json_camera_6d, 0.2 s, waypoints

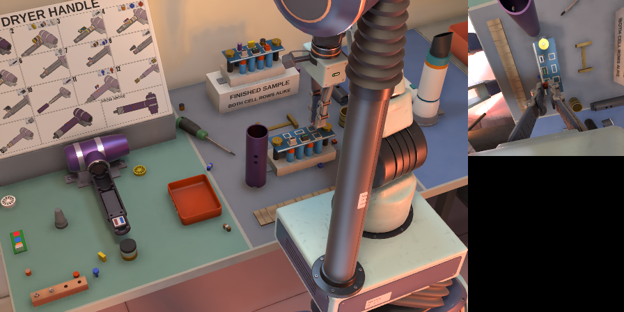R 194 -91 1540, -1 73 68, -43 -62 66, 12. Base. Camera 1125, 0 -73 -68
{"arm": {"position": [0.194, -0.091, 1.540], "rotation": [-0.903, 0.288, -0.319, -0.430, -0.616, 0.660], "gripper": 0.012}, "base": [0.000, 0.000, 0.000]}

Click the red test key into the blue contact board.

{"arm": {"position": [0.198, -0.078, 1.556], "rotation": [-0.918, 0.273, -0.289, -0.398, -0.627, 0.670], "gripper": 0.000}, "base": [0.000, 0.000, 0.000]}
